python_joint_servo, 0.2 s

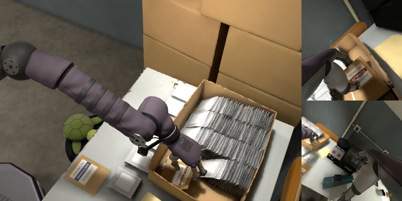R joints -41 14 1 83 139 -70 -135, 486 53 478, 0 0 -100, 100 0 0, 114, tips 15 -24 137, 21 109 141, 4 109 141, -13 110 136, -28 111 118. L joints 22 59 9 55 -23 22 -13, 809 445 53, 8 3 -100, -100 4 -8, 34, tips 15 -18 140, 24 -67 140, 6 -67 140, -9 -32 70, -22 -31 62. Torso joints 483. Camera 924 38 951, -31 53 -79, 87 49 -1
right.servo_j([-0.719, 0.237, 0.022, 1.441, 2.433, -1.226, -2.354])
right.gripper.move(0.114)
right.move_thumb(0.015, -0.024, 0.137)
right.move_index(0.021, 0.109, 0.141)
right.move_middle(0.004, 0.109, 0.141)
right.move_ring(-0.013, 0.110, 0.136)
right.move_little(-0.028, 0.111, 0.118)
left.servo_j([0.380, 1.034, 0.163, 0.962, -0.402, 0.376, -0.228])
left.gripper.move(0.034)
left.move_thumb(0.015, -0.018, 0.140)
left.move_index(0.024, -0.067, 0.140)
left.move_middle(0.006, -0.067, 0.140)
left.move_ring(-0.009, -0.032, 0.070)
left.move_little(-0.022, -0.031, 0.062)
torso.move(0.483)

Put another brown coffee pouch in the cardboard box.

left.servo_j([0.380, 1.032, 0.161, 0.967, -0.401, 0.371, -0.227])
left.gripper.move(0.062)
left.move_thumb(0.015, -0.003, 0.140)
left.move_index(0.024, -0.081, 0.140)
left.move_middle(0.006, -0.080, 0.140)
left.move_little(-0.022, -0.032, 0.062)
